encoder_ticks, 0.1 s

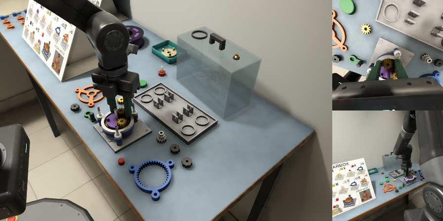R joints -13 31 106 0 43 -38, 451 21 62, 0 0 -100, 78 -63 0, 35. Torso joints 458. Base. Camera 407 -542 567, 22 70 -68, 95 -31 -1
1903,2397,3258,2046,2537,1612,35,458,0,0,2048

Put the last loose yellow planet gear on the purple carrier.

1903,2370,3246,2046,2575,1615,35,458,0,0,2048
